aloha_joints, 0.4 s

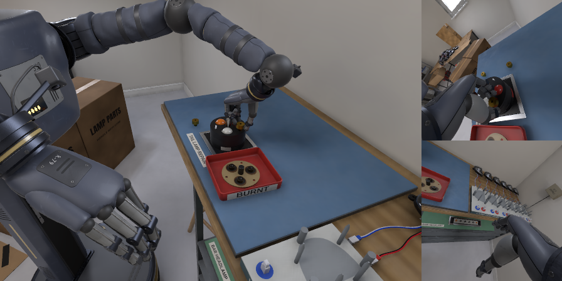R joints 69 70 -44 136 70 -95 58, 431 -261 207, 0 0 -100, 100 0 0, 96, tips 15 -12 123, 21 106 124, 4 106 125, -13 107 122, -28 104 102. L joints 104 11 -126 55 117 -110 172, 580 198 106, 0 0 -100, 73 -68 0, 26, tips 15 -26 124, 24 -68 125, 7 -66 124, -10 -40 66, -21 -39 60. Torso joints 692. Base. Camera 595 -431 497, -14 79 -59, 98 18 1
[1.823, 0.194, -2.192, 0.963, 2.033, -1.916, 2.999, 0.28, 0.015, -0.026, 0.124, 0.024, -0.068, 0.125, 0.007, -0.066, 0.124, -0.010, -0.040, 0.066, -0.021, -0.039, 0.060, 1.199, 1.215, -0.776, 2.378, 1.224, -1.658, 1.013, 1.00, 0.015, -0.012, 0.123, 0.021, 0.106, 0.124, 0.004, 0.106, 0.125, -0.013, 0.107, 0.122, -0.028, 0.104, 0.102, 0.692, 0.000, 0.000, 0.000]

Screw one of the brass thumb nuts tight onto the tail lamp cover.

[1.822, 0.191, -2.203, 0.958, 2.050, -1.911, 3.006, 0.29, 0.015, -0.027, 0.124, 0.024, -0.068, 0.125, 0.005, -0.069, 0.126, -0.010, -0.040, 0.065, -0.021, -0.039, 0.060, 1.198, 1.214, -0.777, 2.378, 1.224, -1.658, 1.014, 1.00, 0.015, -0.012, 0.123, 0.021, 0.106, 0.124, 0.004, 0.106, 0.125, -0.013, 0.107, 0.122, -0.028, 0.104, 0.102, 0.692, 0.000, 0.000, 0.000]
